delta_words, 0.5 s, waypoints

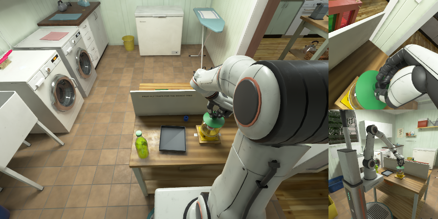R 282 618 521, -1 100 1, 99 0 16, 19, tips 21 46 177, 34 86 178, 9 87 178, -14 59 82, -31 59 74. Base. Camera 827, 0 74 67, 100 0 0

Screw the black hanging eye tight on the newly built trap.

R left 1 down 1 away 2 tipnear 1 cw 45 close 15t501509497i499495499m500496498r499502497l500501499 B500500500
